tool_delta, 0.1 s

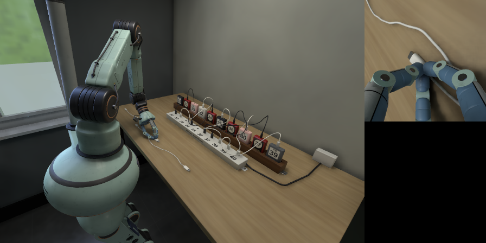R -138 543 815, 44 70 -56, -43 71 55, 1, tips 0 -10 148, 8 0 147, -8 0 147. Base. Camera 556, 2 48 88, 100 -3 0

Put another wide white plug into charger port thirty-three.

R500501503500500500499t500509496i491499496m510499496
